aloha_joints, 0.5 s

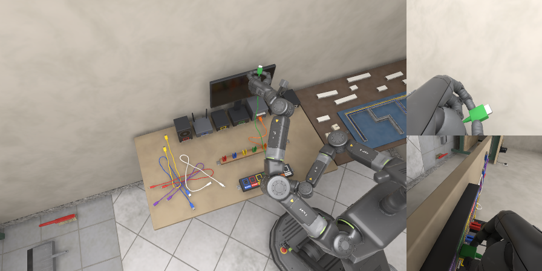R joints 76 -1 -107 104 -4 -81 30, 447 151 52, 86 -20 -47, 27 96 7, 5, tips 15 34 124, 15 63 125, 7 45 63, -10 43 56, -22 42 51. L joints 118 19 -81 62 48 -51 132, 734 60 561, 69 -70 -18, -71 -71 0, 8, tips 18 -30 107, 18 -61 109, 7 -45 63, -10 -43 56, -22 -42 51. Torso joints 248. Base. Camera 193 693 1461, 41 -25 -88, -57 -82 -4
[2.059, 0.331, -1.416, 1.077, 0.842, -0.885, 2.304, 0.08, 0.018, -0.030, 0.107, 0.018, -0.061, 0.109, 0.007, -0.045, 0.063, -0.010, -0.043, 0.056, -0.022, -0.042, 0.051, 1.328, -0.021, -1.872, 1.811, -0.073, -1.406, 0.517, 0.06, 0.015, 0.034, 0.124, 0.015, 0.063, 0.125, 0.007, 0.045, 0.063, -0.010, 0.043, 0.056, -0.022, 0.042, 0.051, 0.248, 0.000, 0.000, 0.000]

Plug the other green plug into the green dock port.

[2.059, 0.332, -1.416, 1.076, 0.843, -0.884, 2.303, 0.00, 0.018, -0.043, 0.101, 0.021, -0.047, 0.101, 0.007, -0.045, 0.063, -0.011, -0.042, 0.056, -0.022, -0.042, 0.051, 1.323, -0.023, -1.876, 1.803, -0.076, -1.400, 0.522, 0.00, 0.025, 0.070, 0.104, 0.024, 0.024, 0.104, 0.007, 0.045, 0.063, -0.010, 0.043, 0.056, -0.021, 0.041, 0.051, 0.248, 0.000, 0.000, 0.000]
